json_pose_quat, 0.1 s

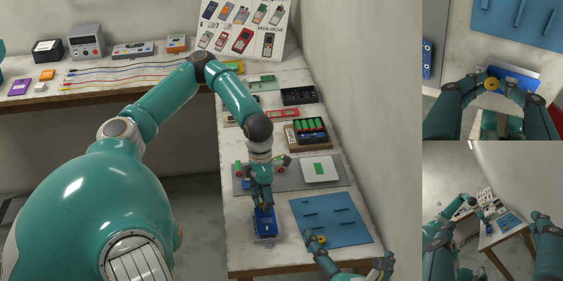R 442 -342 282, 31 95 -7, 85 -31 -42, 126, tips 0 -75 146, 12 74 147, -12 74 147. L 422 118 49, 0 -1 -100, 5 -100 1, 17, tips 0 18 146, 12 -16 147, -12 -17 146. Base. Camera 100 -1040 995, 15 84 -52, 97 -24 -11
{"right": {"position": [0.442, -0.342, 0.282], "rotation": [0.511, -0.670, -0.292, -0.452], "gripper": 0.126, "thumb": [0.000, -0.075, 0.146], "index": [0.012, 0.074, 0.147], "middle": [-0.012, 0.074, 0.147]}, "left": {"position": [0.422, 0.118, 0.049], "rotation": [0.005, 1.000, 0.026, -0.003], "gripper": 0.017, "thumb": [0.000, 0.018, 0.146], "index": [0.012, -0.016, 0.147], "middle": [-0.012, -0.017, 0.146]}, "base": [0.000, 0.000, 0.000]}

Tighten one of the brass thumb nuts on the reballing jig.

{"left": {"position": [0.422, 0.119, 0.049], "rotation": [0.004, 0.975, -0.222, -0.005], "gripper": 0.002, "thumb": [0.000, 0.007, 0.142], "index": [0.012, -0.010, 0.144], "middle": [-0.012, -0.011, 0.145]}}
